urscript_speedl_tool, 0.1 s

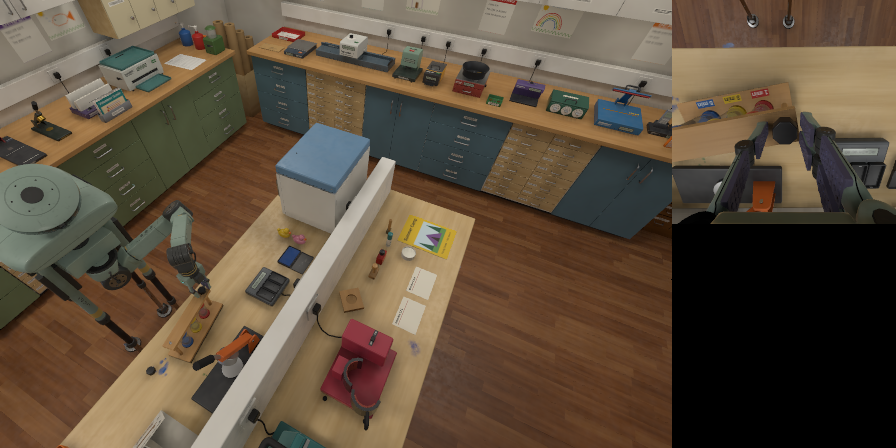R -540 1227 670, 0 100 0, 47 0 88, 40. Base. Camera 1384, 1 77 64, 100 -1 0

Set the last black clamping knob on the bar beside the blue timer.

speedl(in_tool([0.000, 0.000, 0.000, 0.00, 0.00, 0.00]), a=5)
rq_move(163)
set_base([0.000, 0.000, 0.00])
